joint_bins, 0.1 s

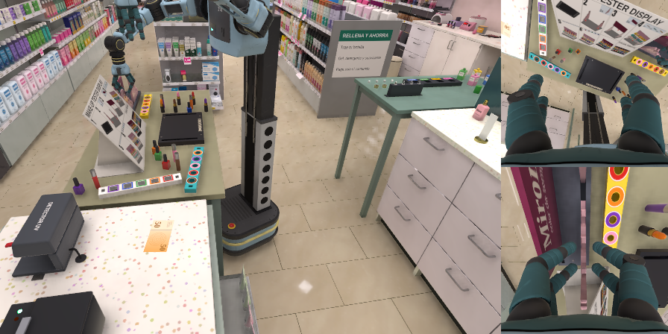R joints 82 53 -106 85 88 -68 -126, 506 -314 1040, -1 0 -100, -93 37 1, 21, tips 19 -18 131, 19 19 131, -19 19 131, -19 -19 131. L joints 123 21 -103 76 -60 97 -38, 502 87 1382, 0 0 -100, 0 -100 0, 112, tips 19 66 131, 19 -66 131, -19 -66 131, -19 66 131. Torso joints 924. Base. Camera 737 1251 1610, -44 -69 -58, -85 52 3

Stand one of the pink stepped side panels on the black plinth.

125 126 127 126 126 132 128 49 128 128 128 128 128 128 128 128 128 128 128 128 128 128 128 128 128 128 128 255 128 128 128 128 128 128 128 128 128 128 128 128 128 128 128 128
